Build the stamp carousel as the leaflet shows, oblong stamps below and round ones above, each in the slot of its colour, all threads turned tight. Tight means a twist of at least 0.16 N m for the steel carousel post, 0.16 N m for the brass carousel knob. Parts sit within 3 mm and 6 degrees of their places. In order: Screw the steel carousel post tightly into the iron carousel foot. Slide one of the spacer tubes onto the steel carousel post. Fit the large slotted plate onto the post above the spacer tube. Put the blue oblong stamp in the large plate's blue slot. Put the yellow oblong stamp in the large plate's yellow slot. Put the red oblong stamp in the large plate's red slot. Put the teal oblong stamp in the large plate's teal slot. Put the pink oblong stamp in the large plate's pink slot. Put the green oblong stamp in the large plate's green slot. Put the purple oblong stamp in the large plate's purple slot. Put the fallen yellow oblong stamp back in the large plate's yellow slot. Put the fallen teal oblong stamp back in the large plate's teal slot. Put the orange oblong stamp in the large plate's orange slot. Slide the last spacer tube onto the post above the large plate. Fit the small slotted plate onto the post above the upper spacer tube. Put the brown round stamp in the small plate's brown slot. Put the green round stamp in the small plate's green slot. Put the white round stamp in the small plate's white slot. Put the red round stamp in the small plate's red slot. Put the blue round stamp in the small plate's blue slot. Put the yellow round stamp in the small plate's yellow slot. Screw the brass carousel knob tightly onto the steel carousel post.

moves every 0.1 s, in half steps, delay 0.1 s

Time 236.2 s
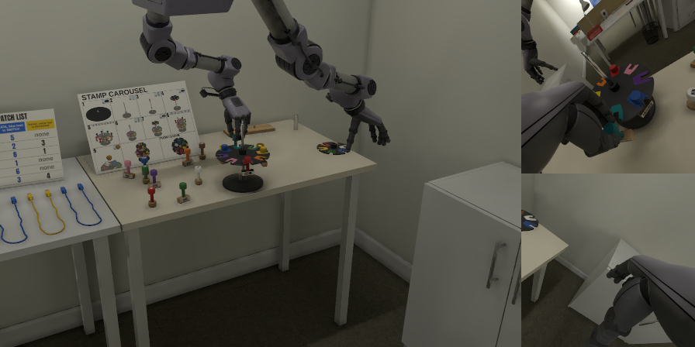C524 R585650660500600500587500549096t515488623i526605624m505606625r484606622l460602603e525566584 L480663708502600501439500579018t515471624i522439625m505438626r488459560l473461554e422576674

L509502473
L507504474
L505508482
L503510493t500495499i500502500m500503499
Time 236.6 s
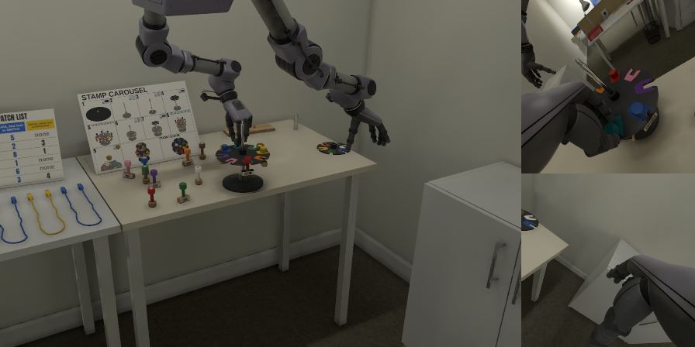C524 R585650660500600500587500549096t515488623i526605624m505606625r484606622l460602603e525566584 L482664701502600501438500579018t515471624i522439625m505438626r488459560l473461554e420578670

L500508500t500498500i500501500m500501500
Lt500501500i500499500m500499500
hold
Lt500501500i500499500m500499500
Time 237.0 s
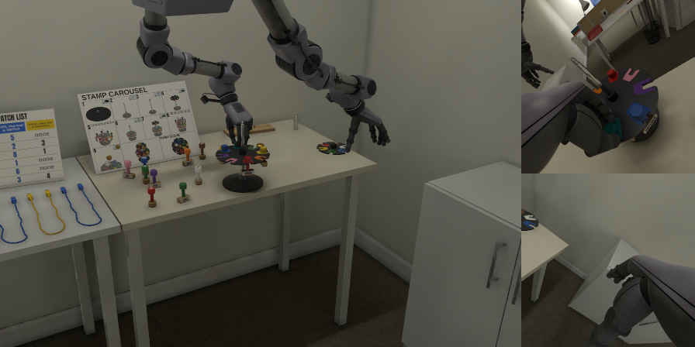C524 R585650660500600500587500549096t515488623i526605624m505606625r484606622l460602603e525566584 L482665700502600501438500579019t515472625i522439625m505437626r488459560l473461554e421578669

Lt500501500i500499500m500499500
Lt500503500i500497500m500497500
Lt500506500i501492500m500492500r500500502l500501502
Li501492500r500501504l500501503
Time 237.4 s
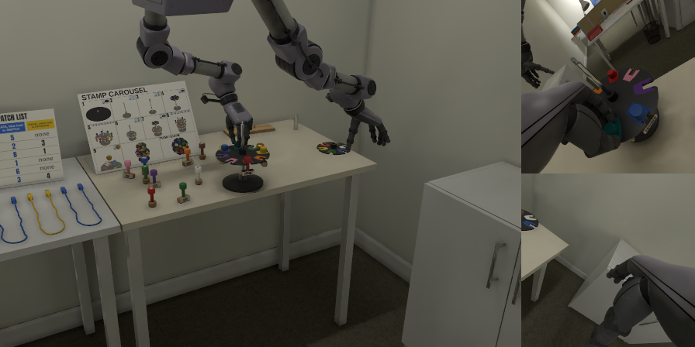C524 R585650660500600500587500549096t515488623i526605624m505606625r484606622l460602603e525566584 L482665700502600501438500579021t515473625i522437625m505436626r488459560l473461554e421578669

Lt500503500r500501505l500501504
hold
Lr500500502l500500502
Lr500500501
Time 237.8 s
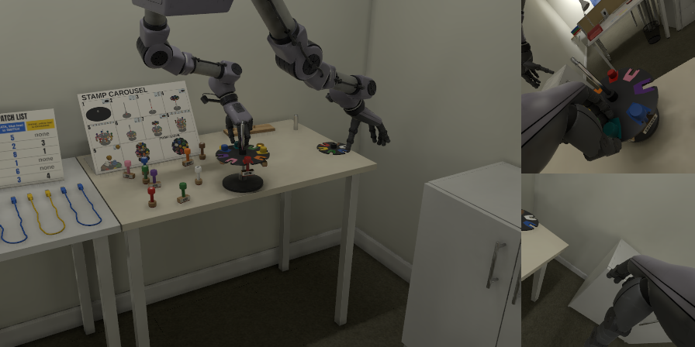C524 R585650660500600500587500549096t515488623i526605624m505606625r484606622l460602603e525566584 L482665700502600501438500579034t515478625i523429625m505428626r489460564l473462558e421578669

Lr500500501
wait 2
L500474500
L494452499
L462458493
L431478485
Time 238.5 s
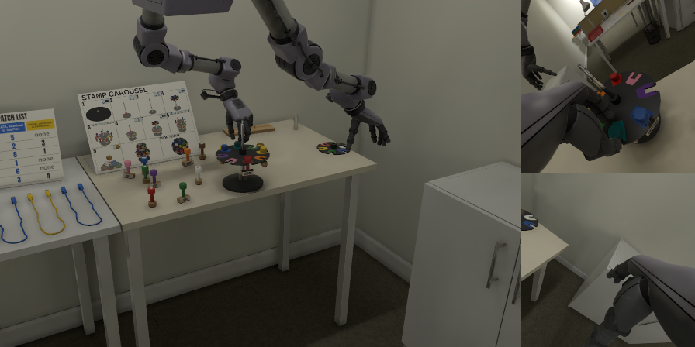C524 R585650660500600500587500549096t515488623i526605624m505606625r484606622l460602603e525566584 L482660700502600502438500579035t515478625i523429625m505428626r489460566l473462559e417577670

L403496479
L393510478
L390516476498498501500
L391516475
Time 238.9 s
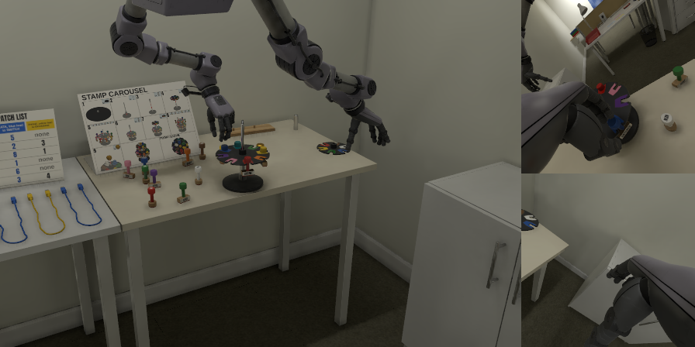C524 R585650660500600500587500549096t515488623i526605624m505606625r484606622l460602603e525566584 L463658696502600502438500579035t515478625i523429625m505428626r489460566l473462559e398569671

L388516477
L391516477
L391514477498500501500
L390514476
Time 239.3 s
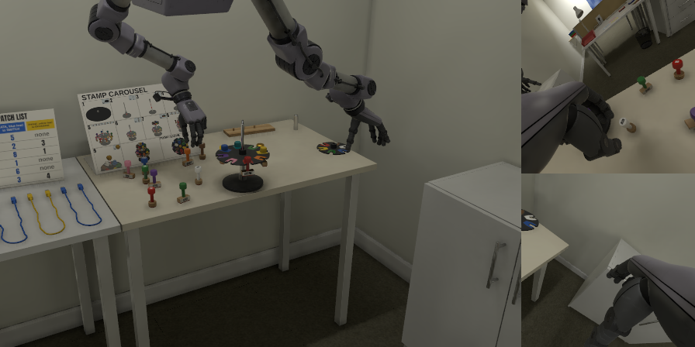C524 R585650660500600500587500549096t515488623i526605624m505606625r484606622l460602603e525566584 L439662691502600501437500578035t515478625i523429625m505428626r489460566l473462559e383558672

L391516477
L390516476499498503500
L392516476
L392516476
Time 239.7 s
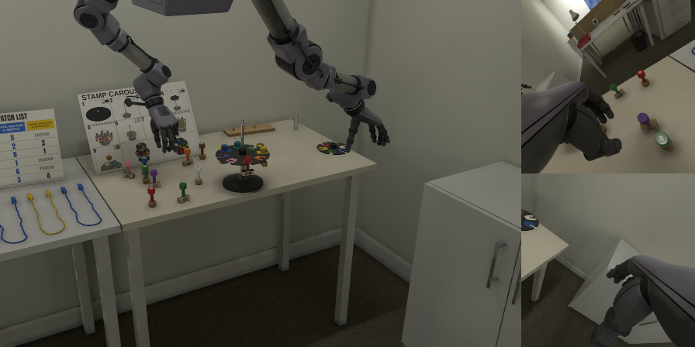C524 R585650660500600500587500549096t515488623i526605624m505606625r484606622l460602603e525566584 L416665686501600501437500578035t515478625i523429625m505428626r489460566l473462559e376550672

L412512481498500501500
L434508485
L464504492
hold
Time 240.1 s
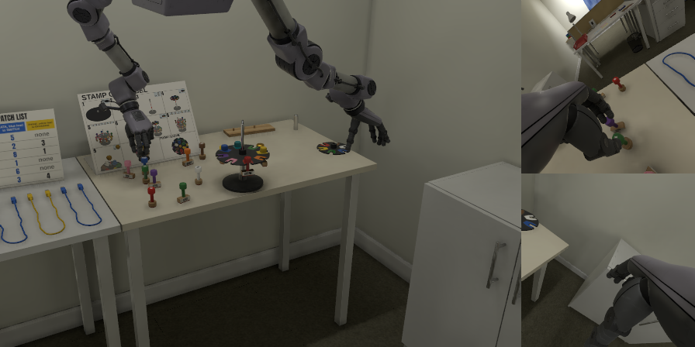C524 R585650660500600500587500549096t515488623i526605624m505606625r484606622l460602603e525566584 L397668682500600500437500577035t515478625i523429625m505428626r489460566l473462559e373547671

hold
hold
B501501500
B501510500
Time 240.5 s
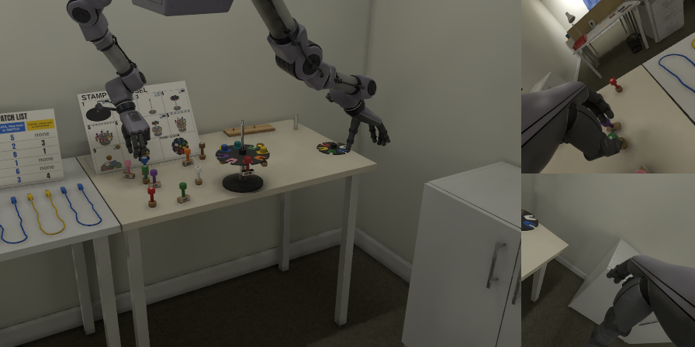C524 R585650660500600500587500549096t515488623i526605624m505606625r484606622l460602603e525566584 L395668682500600500437500577035t515478625i523429625m505428626r489460566l473462559e372547670

B500525500
B499538500
L494498506 B500541500
B500533500
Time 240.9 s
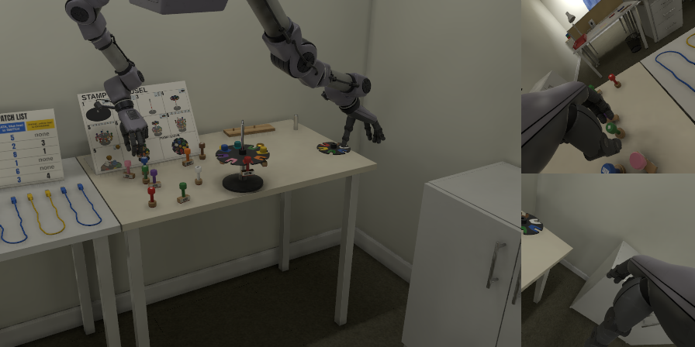C524 R580650668500600500587500549096t515488623i526605624m505606625r484606622l460602603e520566592 L391668689500600500437500577035t515478625i523429625m505428626r489460566l473462559e368547678

B500517500
hold
hold
hold
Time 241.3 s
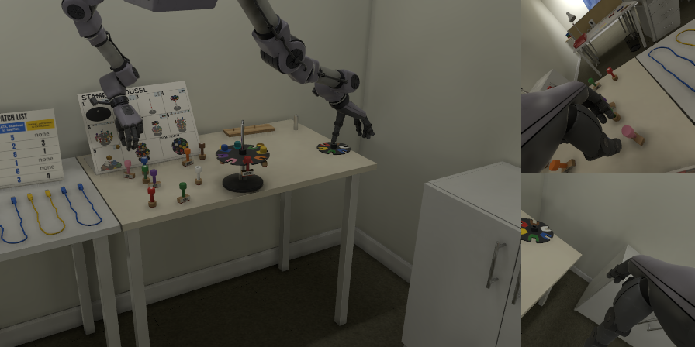C524 R575650676500600500587500549096t515488623i526605624m505606625r484606622l460602603e516566600 L386668698500600500437500577035t515478625i523429625m505428626r489460566l473462559e364547686

hold
hold
hold
L500500500
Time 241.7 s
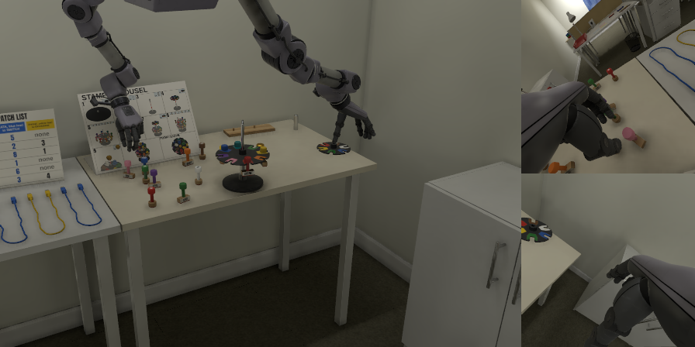C524 R576650675500600500587500549096t515488623i526605624m505606625r484606622l460602603e516566600 L386668697500600500437500577035t515478625i523429625m505428626r489460566l473462559e364547686

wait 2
L495520496
L492542491500502500500
L494552487
L495548492500502500500
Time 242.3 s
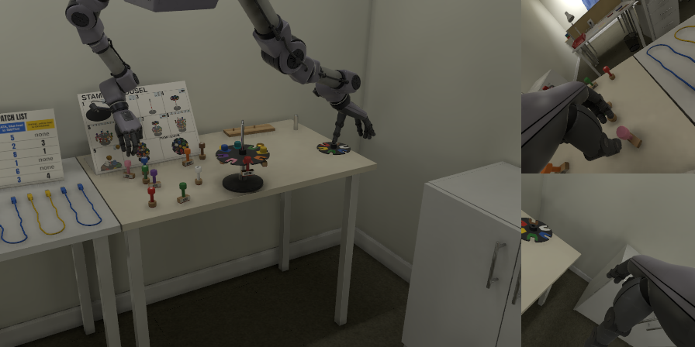C524 R576650675500600500587500549096t515488623i526605624m505606625r484606622l460602603e516566600 L385674696500600500437500578035t515478625i523429625m505428626r489460566l473462559e366552683

L497540495501502502500
L498532497
L499518498
hold
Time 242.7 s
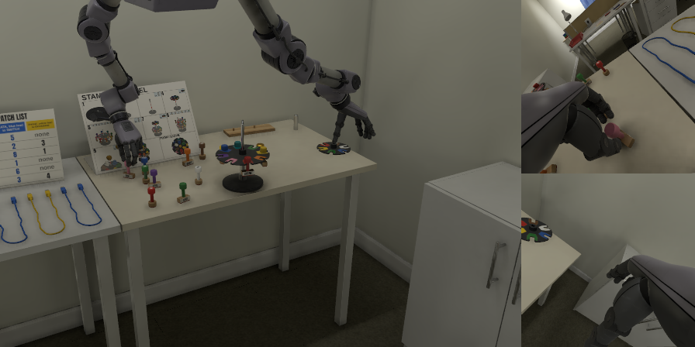C524 R576650675500600500587500549096t515488623i526605624m505606625r484606622l460602603e516566600 L385682695500600500438500578035t515478625i523429625m505428626r489460566l473462559e374561680

hold
L500500500t500498500i500501500m500503499
Lt500494500i500505500m500506499
hold
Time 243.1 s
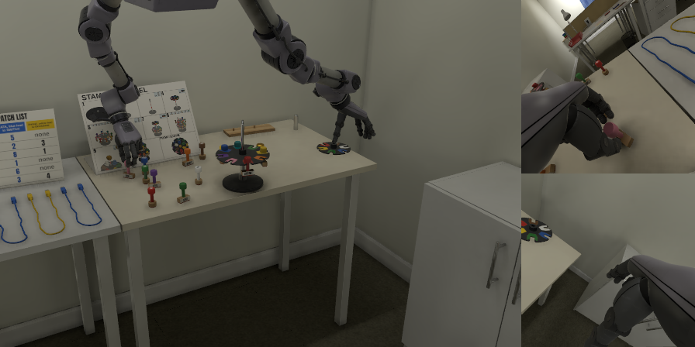C524 R576650675500600500587500549096t515488623i526605624m505606625r484606622l460602603e516566600 L385682695500600500438500578033t515477625i523429625m505429625r489460566l473462559e375562680

Lt500495500i500505500m500505500
Lt500495500i500505500m500504500
Lt500495500i500505500m500504500
Lt500495500i500505500m500505500
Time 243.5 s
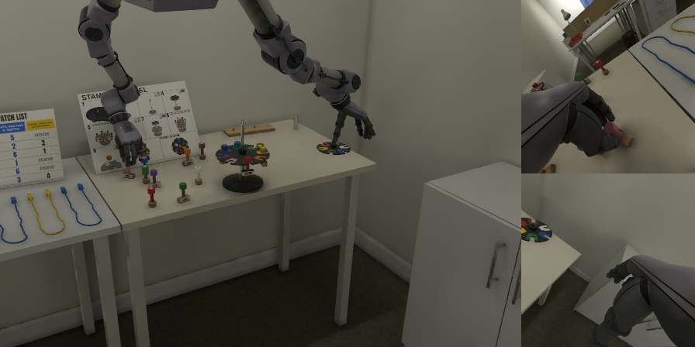C524 R576650675500600500587500549096t515488623i526605624m505606625r484606622l460602603e516566600 L385682695500600500438500578022t515472625i522435625m505435625r489460566l473462559e375562680

Lt500501500i500505500m500499500
Lt500495498i500502499m500501499
Lt501490497i500503499m500503498r500500498l500500498
Lt501489497r500500497
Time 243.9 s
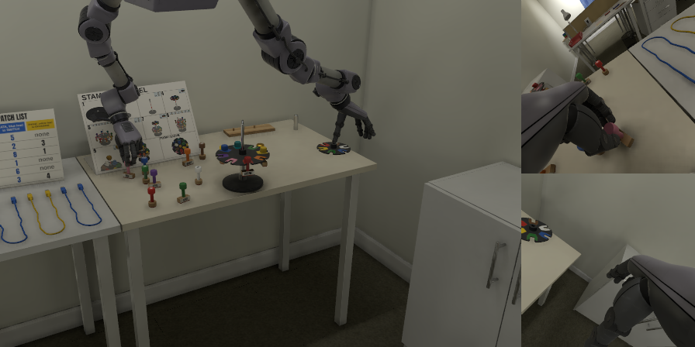C524 R576650675500600500587500549096t515488623i526605624m505606625r484606622l460602603e516566600 L385682695500600500438500578019t515471625i522438626m505436625r489460566l473462559e375562680

Lt501491498i500503499m500504499l500500497
Lt501492498i500504499r500500497
Lr500500497l500500498
Ll500500498
Lr500500497l500500498
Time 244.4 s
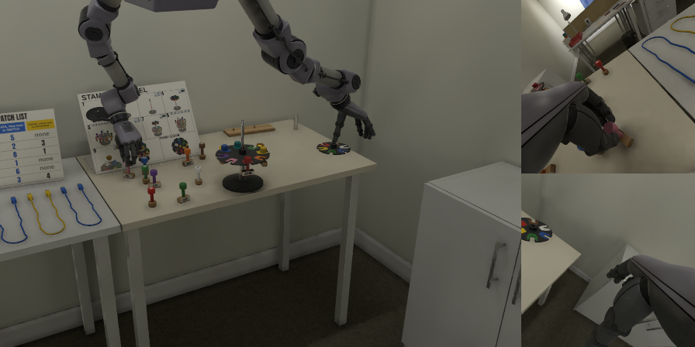C524 R576650675500600500587500549096t515488623i526605624m505606625r484606622l460602603e516566600 L385682695500600500438500578018t515469624i522438625m505436625r489460562l473462556e375562680

hold
Lr500499497l500499498
L499500498
hold
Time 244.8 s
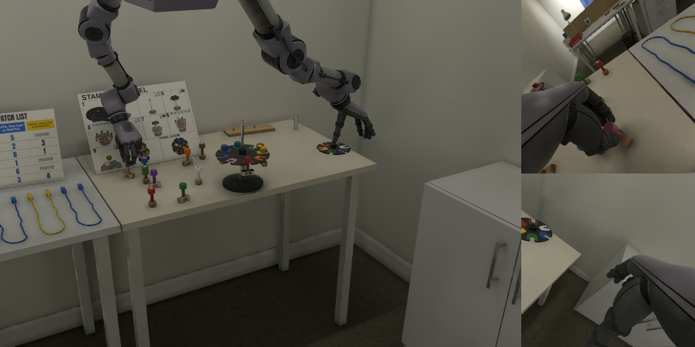C524 R576650675500600500587500549096t515488623i526605624m505606625r484606622l460602603e516566600 L385682695500600500438500578017t515469624i522438626m505436625r488459558l473462553e375562680

Lr500499499l500499499
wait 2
L498474501t501494499i500503499r500499500
L503448501
L519424493500502500500t501495499r500500501
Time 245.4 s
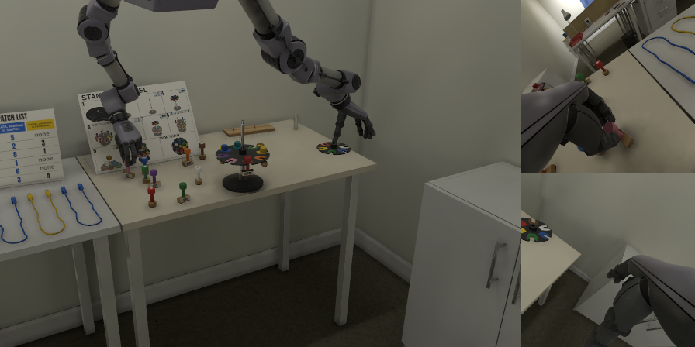C524 R576650675500600500587500549096t515488623i526605624m505606625r484606622l460602603e516566600 L385680695500600500438500578018t515469624i522438626m505436625r488458557l472460552e372560680

L545414481499504498500t500494499m500503499l500500501
L564412471499504498500t500493498
L577424468499504498500
L590448459499504498500
